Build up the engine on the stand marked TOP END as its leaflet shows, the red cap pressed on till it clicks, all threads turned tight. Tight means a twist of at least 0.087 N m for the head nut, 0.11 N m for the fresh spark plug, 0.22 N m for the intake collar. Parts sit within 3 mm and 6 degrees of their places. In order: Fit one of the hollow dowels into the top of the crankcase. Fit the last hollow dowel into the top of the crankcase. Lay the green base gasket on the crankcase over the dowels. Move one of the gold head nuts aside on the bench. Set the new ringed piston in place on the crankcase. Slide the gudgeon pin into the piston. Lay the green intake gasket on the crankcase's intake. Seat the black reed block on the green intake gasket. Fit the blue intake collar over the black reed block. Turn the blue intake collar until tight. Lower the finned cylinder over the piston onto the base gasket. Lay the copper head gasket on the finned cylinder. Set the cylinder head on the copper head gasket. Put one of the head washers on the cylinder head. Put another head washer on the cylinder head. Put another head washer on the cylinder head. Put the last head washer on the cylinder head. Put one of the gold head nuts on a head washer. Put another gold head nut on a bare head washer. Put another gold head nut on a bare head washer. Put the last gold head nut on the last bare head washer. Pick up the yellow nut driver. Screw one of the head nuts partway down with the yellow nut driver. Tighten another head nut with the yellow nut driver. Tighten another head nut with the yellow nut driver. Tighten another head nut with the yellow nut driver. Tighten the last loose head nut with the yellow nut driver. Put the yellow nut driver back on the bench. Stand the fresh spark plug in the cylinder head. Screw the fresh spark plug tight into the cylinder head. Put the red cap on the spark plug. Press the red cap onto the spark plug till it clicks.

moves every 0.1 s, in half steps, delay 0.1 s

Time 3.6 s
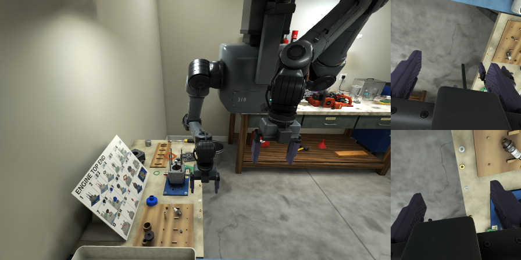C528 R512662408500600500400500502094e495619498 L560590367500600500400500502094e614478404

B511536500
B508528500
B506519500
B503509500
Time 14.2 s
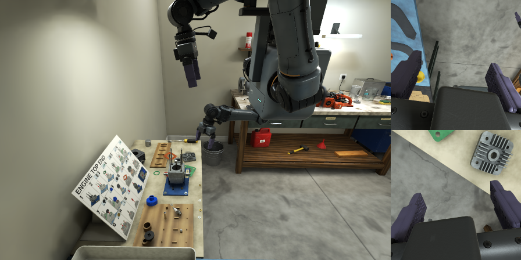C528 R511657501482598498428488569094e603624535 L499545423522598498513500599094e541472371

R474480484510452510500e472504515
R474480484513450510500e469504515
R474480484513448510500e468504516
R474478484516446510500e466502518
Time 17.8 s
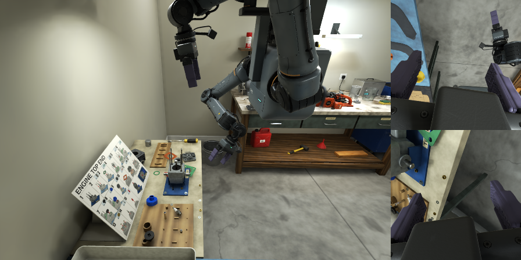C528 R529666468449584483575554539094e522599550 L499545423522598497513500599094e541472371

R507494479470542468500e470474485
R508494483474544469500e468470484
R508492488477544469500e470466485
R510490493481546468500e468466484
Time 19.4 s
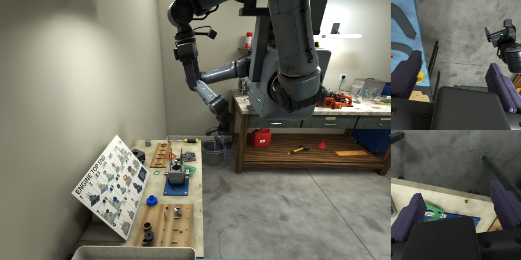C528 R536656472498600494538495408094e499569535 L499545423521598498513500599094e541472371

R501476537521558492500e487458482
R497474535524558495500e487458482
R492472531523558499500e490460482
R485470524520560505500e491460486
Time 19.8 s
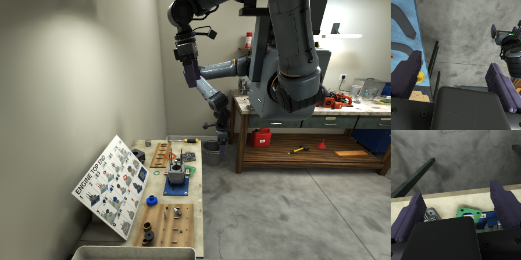C528 R536651480505599509495510401094e496560532 L499545423522598498513499599094e541472371

R476470516516562510500e494462489
R465470502512564514500e495462487
R456470488507566518500e496462490
R447468480503568520500e496460490
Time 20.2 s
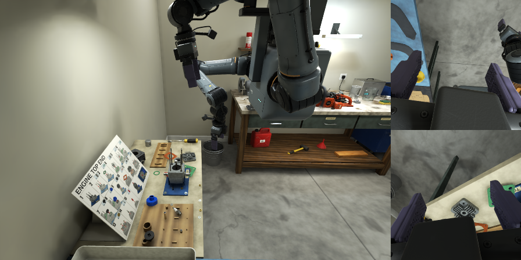C528 R531644483505598519449519416094e495551529 L499545423522598498514499599094e541472371

R442462480502570521500e498454496
R435456487502570521500e501444501
R434448506506570520500e504428507
R438442524510566515500e510418512
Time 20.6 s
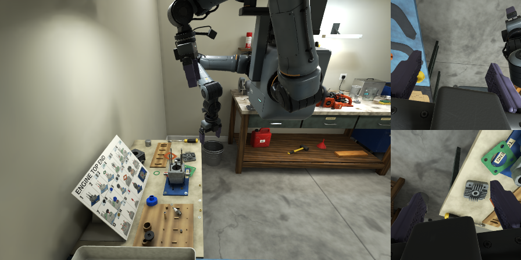C528 R518636480500598520412509454094e494541528 L499545423522598498513500599094e541472371

R447438535512560511500e516416518
R457438539512554508500e522418515
R461436535510550507500e524420515
R468436530509548505500e529426513
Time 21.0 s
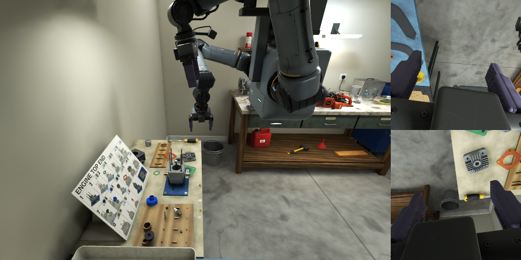C528 R506622486502596527400502500094e498522531 L499545423522598498513499599094e541472371

R472436529509546505500e530430515
R477434525506546506500e534434513
R479434519503546506500e537436513
R483434517503544506500e538440512
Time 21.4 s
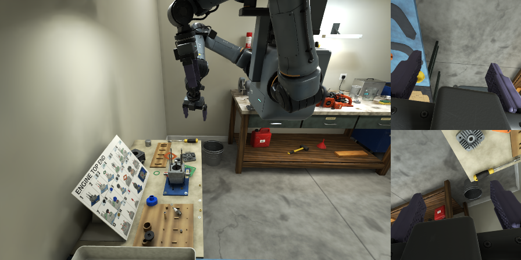C528 R500608492508595531406497535094e505507535 L499545423521598498514499599094e541472371

R485434516503540506500e538444512
R489436512500540506500e538450512
R492436509500538506500e540452510
R495438509499536504500e541456509
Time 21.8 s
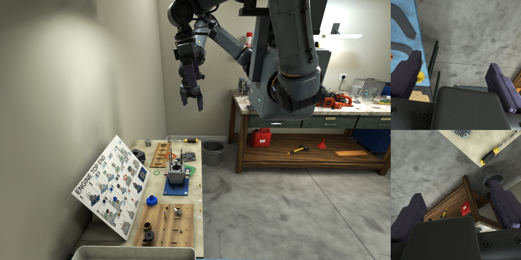C528 R496594496514595528423492563094e513494538 L499545423522598498513499599094e541472371

R496440507499536504500e543460510
R499440504499534504500e540464510
R500442503497530503500e538466509
R501446501496528502500e538468509
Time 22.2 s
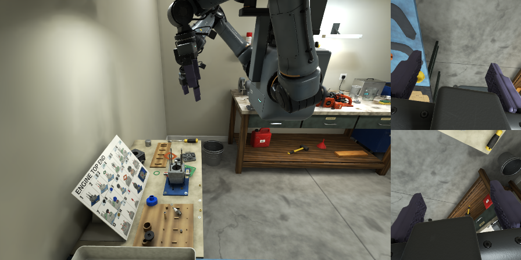C528 R496580497517596523443491582094e523485540 L499545423522598498514499599094e541472371

R503448500496528502500e538472509
R504450501497526503500e537476508
R506452500497524503500e536478506
R507456498496522502500e534480508
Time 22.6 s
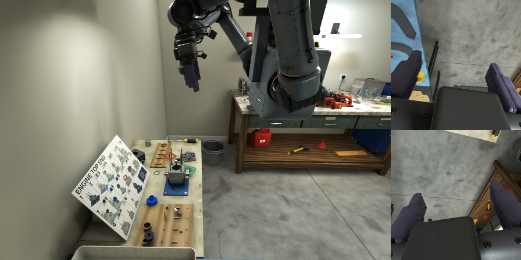C528 R496568497519597516462492592094e531479542 L499545423522598498514499599094e541472371

R506458500496520502500e531482508
R506460500496518502500e528484505
R507464498494516500500e527486504
R507468498496516499500e526488505
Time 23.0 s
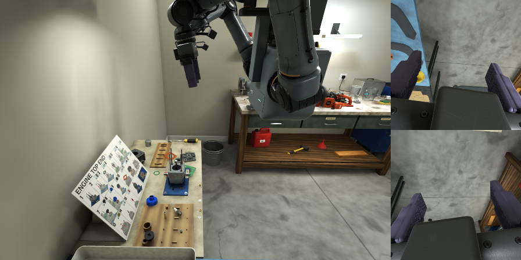C528 R498559497520598510477495597094e538475544 L499545423522598498513499599094e541472371

R507470498497514500500e521490504
R506474497497512500500e520490502
R504476498497510500500e518492504
R506480500497508500500e516494504
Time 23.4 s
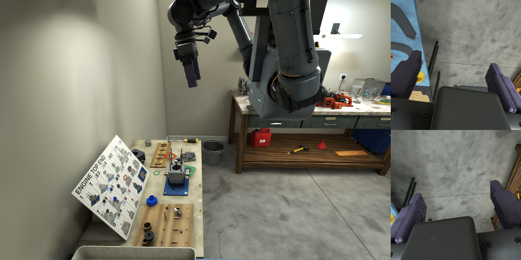C528 R499552497521598505488498599094e543473545 L499545423522598498513499599094e541472371

R506484500497506500500e514496502
R504488498499506501500e510496501
R503490500500504500500
R503492500500502500500
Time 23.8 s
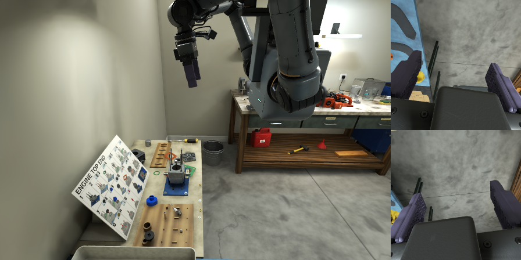C528 R500548497520598502493500600094e546472546 L499545423522598498514499599094e541472371

R500496500500502500500
hold
hold
hold
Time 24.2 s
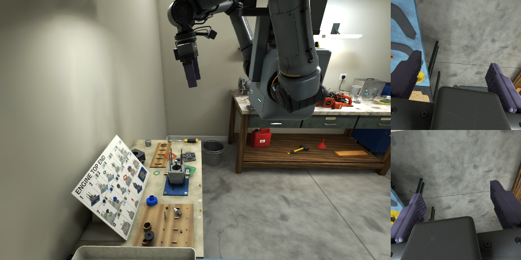C528 R500547497521598501494500600094e547471546 L499545423522598498514500599094e541472371

R500508500e501506501 L500506500e502506504
R500522500e501522501 L500522500e502520504
R500534500e501536501 L501536499e500534503
R500538500e503540500 L501538499e501540501
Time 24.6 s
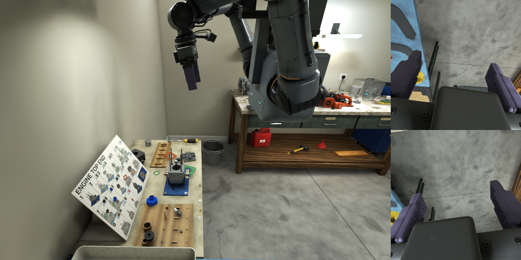C528 R500551497521598501494500600094e547473546 L499548423522598497514500599094e541474371

R500532500e503532500 L500530500e500532503
R500516500e501516501 L499516501e500516503
Re500504500 Le499504501
hold
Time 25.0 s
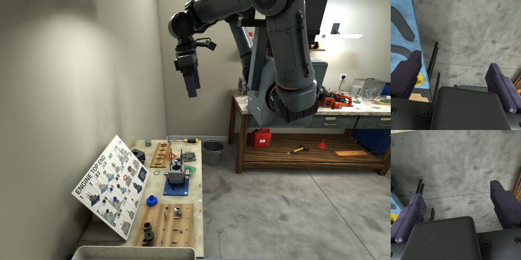C528 R500556497521598501494500600094e547480545 L499553423522598498514500599094e541481371

hold
R499510507497494500500 L500512500503504500460
R496522516493486502500e489518531 L501528501506510500460
R494536527490476504500e484530551 L500548503511516500460
R490548537487466505500e487536560 L496564504516522501500
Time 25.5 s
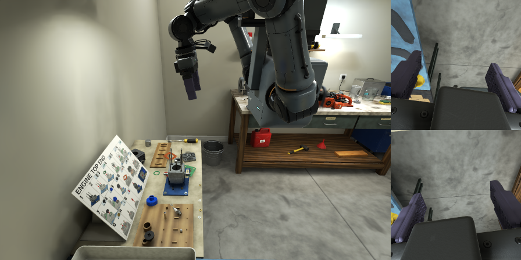C528 R500558498520598500489502599094e546482549 L499556423521598499517498599094e540482368

R488566547485456507500e485550574 L490582507520528502460
R486578553482450510500e486560581 L485594510523532502460
R484586554480444512500e488572582 L480600512526534502472
R486590553482442513500e493574577 L478600515527534504500
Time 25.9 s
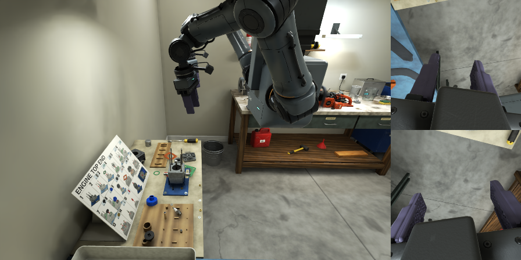C528 R497572508516599494459512590094e543492564 L497574424521597508537484592040e531492358

R486592553483442515500e497580572 L476600516527534506500
R486590553482444516500e504580565 L475600515526534508500
R487592551483444517500e509586563 L475600515524534509500
R486592550485442519500e510590559 L475600515526534511500e457574484
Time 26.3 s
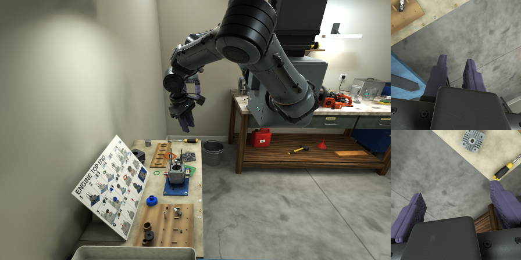C528 R494592520510598486423517562094e542510580 L492596428522595521560470574026e522505353

R486590550486444520500e517590552 L473600513526534511500e459582483
R487584548489448520500e522586543 L475600515524532512500e463584484
R488572541491454519500e521570533 L475600515526532514500e469584489
R491560533492462514500e519556524 L475598515527532515500e471588489
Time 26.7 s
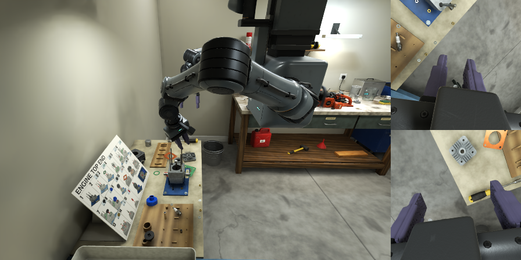C528 R491612531503597478403509523094e545529591 L487618431522592534579463550026e512522350

R493542524495474511500e515542517 L473598513526532516500e477590492
R498526517499484507500e510526510 L473600513524530518500
R497512509499492504500 L475600515524530518500e483588503
L475598515526530519500
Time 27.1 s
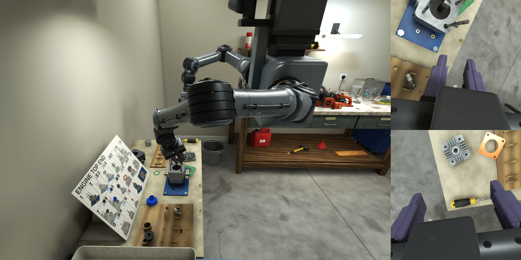C528 R489622536500597474400501502094e549539595 L481640434521586546591466522026e507540350

L475600515525528521500
L475598515525528521500
L475596515526528522500e493584524
L476592513523526522500
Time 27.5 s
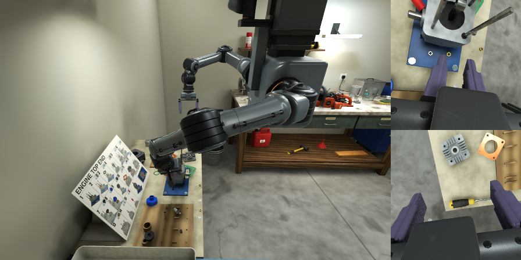C528 R489622537500596474400500501094e549539596 L476662437521579557597478495026e504559353

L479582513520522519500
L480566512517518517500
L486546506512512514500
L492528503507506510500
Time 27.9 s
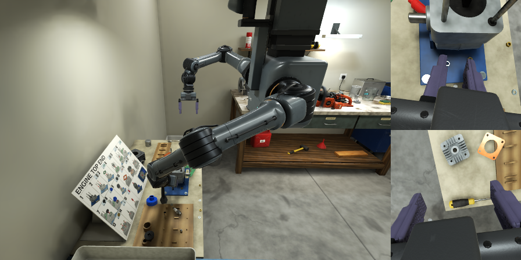C528 R489622537500596474400500501094e549539596 L471680440521573566597495475026e503574360

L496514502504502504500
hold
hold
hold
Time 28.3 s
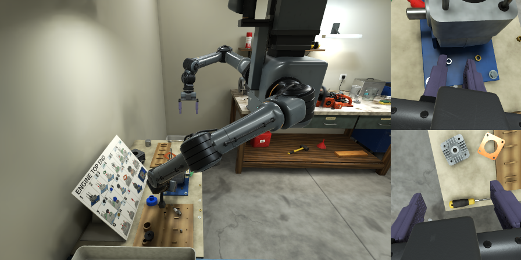C528 R489622537500596474400500501094e549539596 L470684441520571568596500472026e503578362

hold
hold
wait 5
L484500502
L468500505
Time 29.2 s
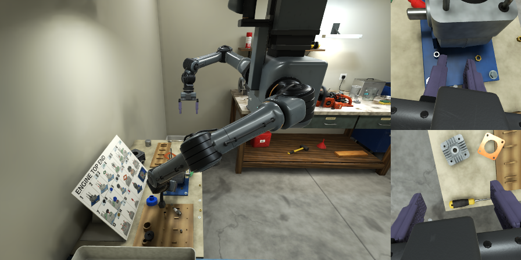C528 R489622536500596474400500501094e549539596 L470684440520571568596500473026e503578362

L455500510
L455500512
L482500516
L512500514
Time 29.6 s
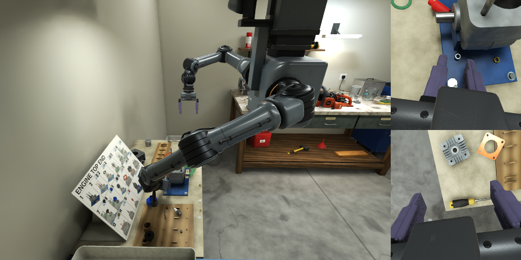C528 R489622537500596474400500501094e549539596 L461684443520571568596500473026e501580369

L519502507
hold
hold
hold
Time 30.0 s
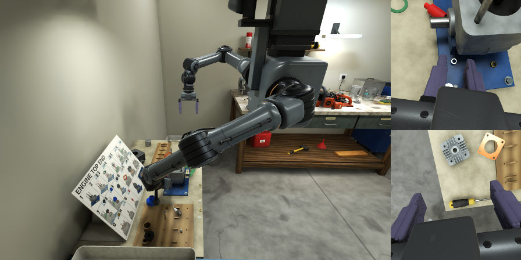C528 R489622536500596474400500501094e549539596 L463684444520571568596500473026e501580368

L500508503
L502516507
L502520510501502501500
L502520510
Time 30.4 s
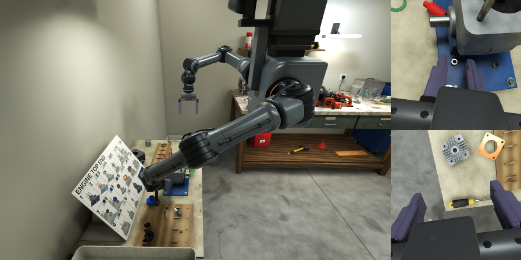C528 R489622537500596474400500501094e549539596 L464686445520571568596500472026e501581370

L502518507
L503514506
hold
L500502500
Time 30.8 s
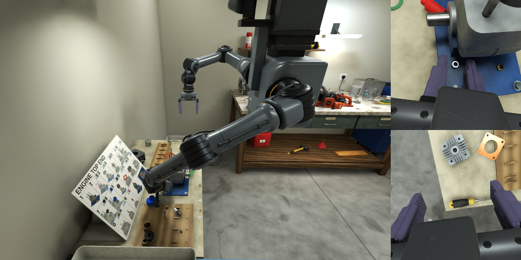C528 R489622537500596474400500501094e549539596 L464690447520571568596500472026e502585372

L500500500500500500480
hold
L500500500
hold
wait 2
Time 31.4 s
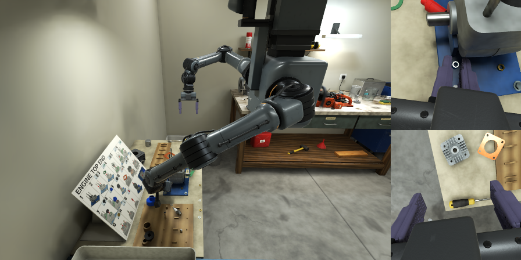C528 R489622536500596474400500501094e549539596 L464690447520571568596500472009e502585373

hold
L500500500499500499497
hold
hold
L497488494
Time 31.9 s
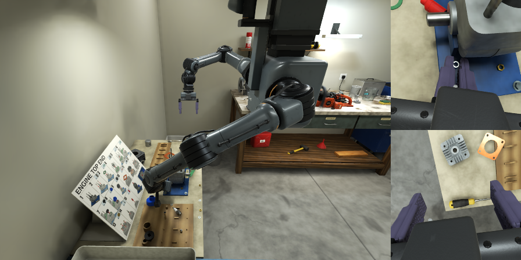C528 R489622537500596474400500501094e549539596 L464690447520571568596500472009e502585373

L494474486
L484462471501502501500
L478452459500506500500
L484430465499510501500
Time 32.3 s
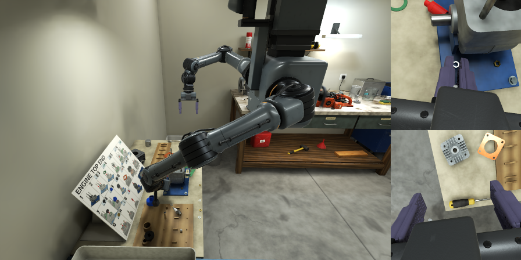C528 R489622537500596474400500501094e549539596 L462685443520571568596500471009e501581369

L494406480499510501500e491420469
L507396493499510499500
L516394504500510497500
L520394511501510499500
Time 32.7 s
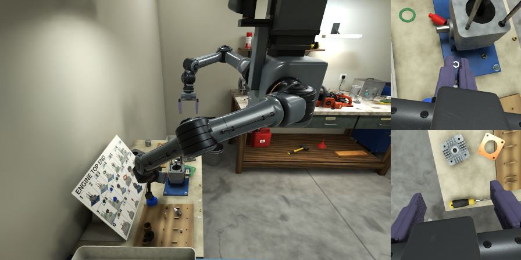C528 R489622536500596473400500501094e549539596 L461666438524572565594500465009e500566363

L519394512500510500500
L519394512500510500500
L523398514500510500500e511434488
L537416522501512499500e508440494
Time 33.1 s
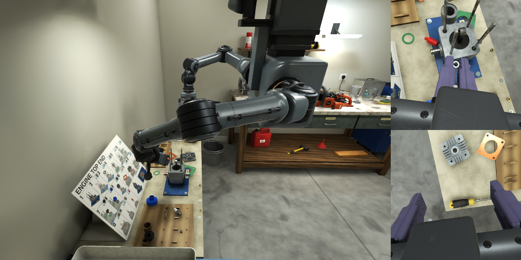C528 R489622537500596473400500501094e549539596 L465643441529572564591500458009e501550357

L553442531501514499500e507462496
L560486535501512499500e501492499
L556522534501508499500e495512509
L543528527e495518509
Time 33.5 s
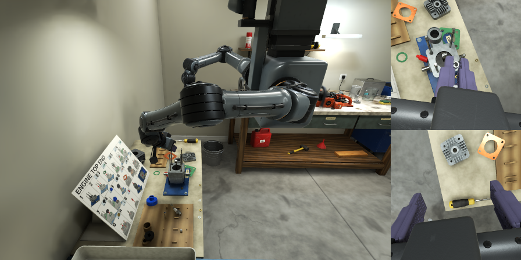C528 R489622536500596474400500501094e549539596 L475631447534571561587500450009e503542356

L527520518500504500500
L513510507500502500500
hold
hold
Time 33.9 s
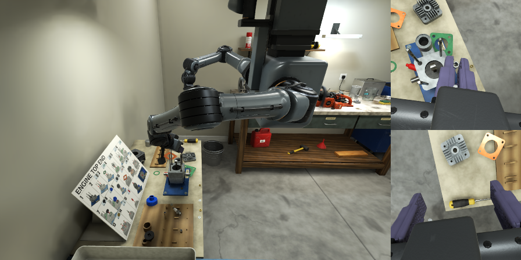C528 R489622537500596474400500501094e549539596 L482635451537571560585500448009e502545357

L500500500
L500502500499500499500
L499506501496500493500
L496510502494500489500
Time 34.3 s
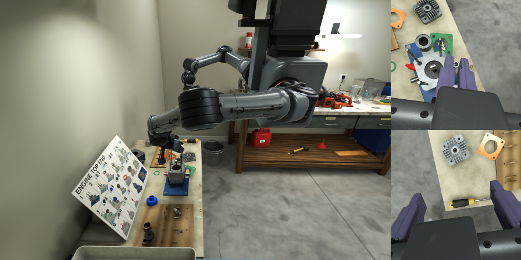C528 R489622536500596474400500501094e549539596 L482635451537571560585500448009e502545358

L493510502493500487500
L496510502491500486500
L497510500491500483500
L499508501490500482500
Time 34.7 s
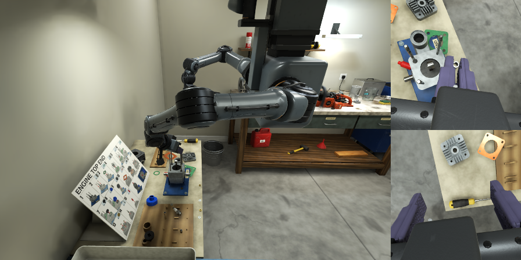C528 R489622536500596474400500501094e549539596 L481637451543570556585489448009e499546363

L499504501
L500504500497500497500
L503504497
L504502498
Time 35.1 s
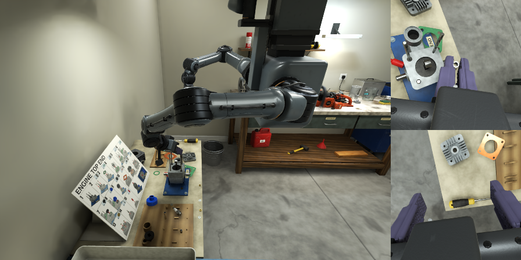C528 R489622536500596474400500501094e549539596 L481639451549569553584479449009e497547367

L506502497
L506504497501500501500
L506504497506500511500
L507504498510500518500
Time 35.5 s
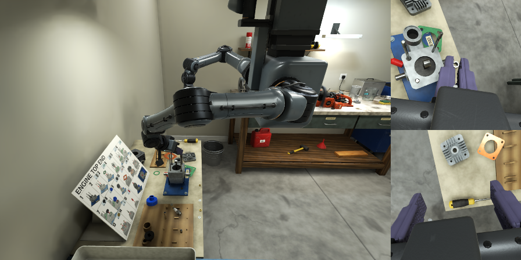C528 R489622537500596474400500501094e549539596 L481639451549569553584480449008e498547367

L507504498513500521500
L506502500513500521500
L503502500509502514500
L501502501
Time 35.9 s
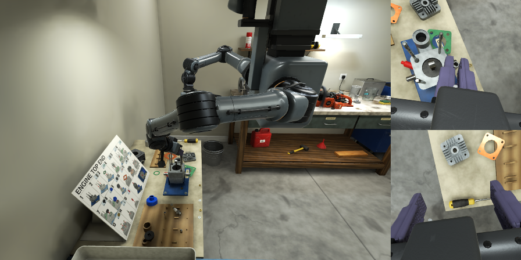C528 R489622536500596473400500501094e549539596 L481639451537571560586498449009e501548359

L501504501
L501504501
hold
L501502501
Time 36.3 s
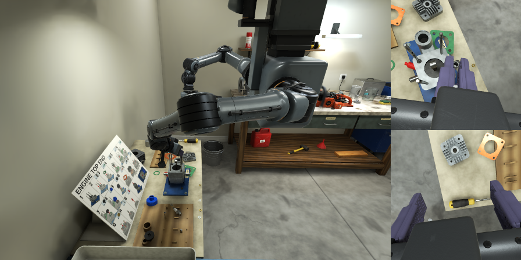C528 R489622536500596474400500501094e549539596 L481640451536571560586500448009e501548358

hold
hold
L501514501
L501528501
L501542501
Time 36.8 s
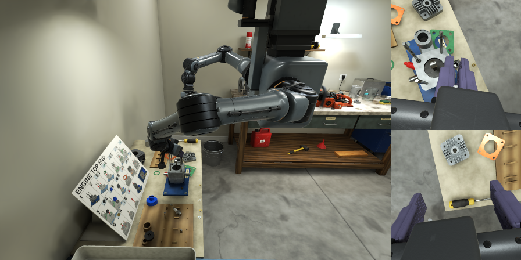C528 R489622536500596474400500501094e549539596 L481642451537571560585500448009e501549358

L501548501e492524514
L501550501e493526516
L500550500e493528516
L500550500e493528516
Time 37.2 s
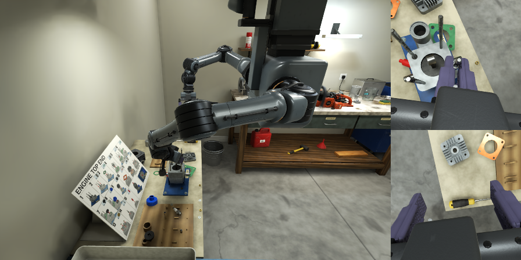C528 R489622536500596474400500501094e549539596 L482652451537571560585500448009e500554361

L500546500
L500542500
L500534500e502534504
L500528500e506530500
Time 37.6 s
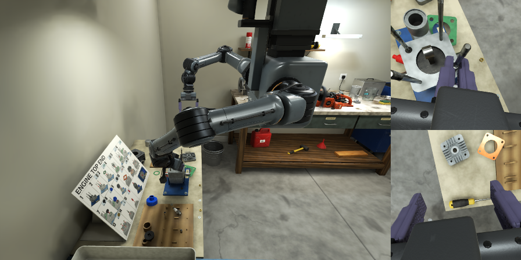C528 R489622536500596474400500501094e549539596 L482662451537571560585500448009e499560364

L500522500
L500512500
hold
hold
L500502500500500500508
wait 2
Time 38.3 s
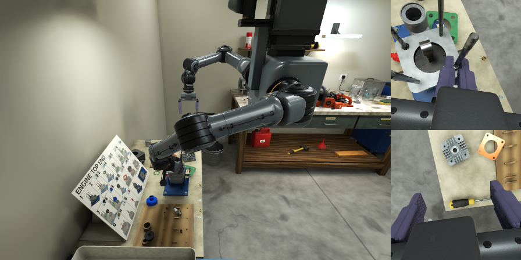C528 R489622536500596474400500501094e549539596 L481665451537570561585500448009e499565365

hold
hold
hold
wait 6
L497492492
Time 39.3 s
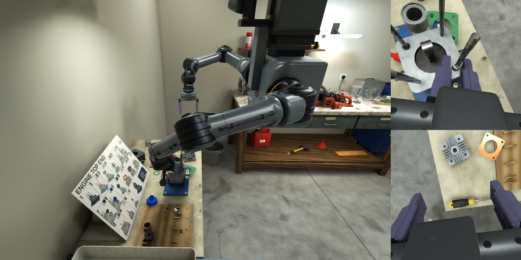C528 R489622537500596474400500501094e549539596 L481665451537571561585500448016e499565365

L493484482497498500500
L487480468492490500500
L488486458484482499510
L496504446472464498500
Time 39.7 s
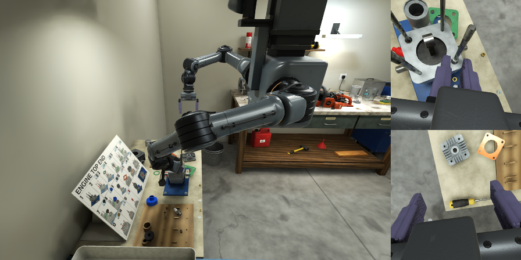C528 R489622537500596474400500501094e549539596 L480662447535572560587499451017e500562362

L503522439462444499500
L505530431458432501500e527492446
L505532428460426504500e527494451
Re499496499 L504530426466422509500
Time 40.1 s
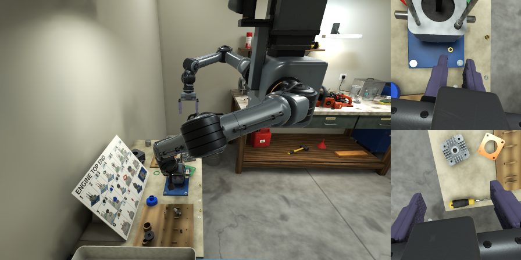C528 R489622536500596473400500501094e549539596 L480666434514586548599490488027e505559351

L504528426472420515500e543528444
L502528425479418519500
L505530422485418522500
L502526425492418526500
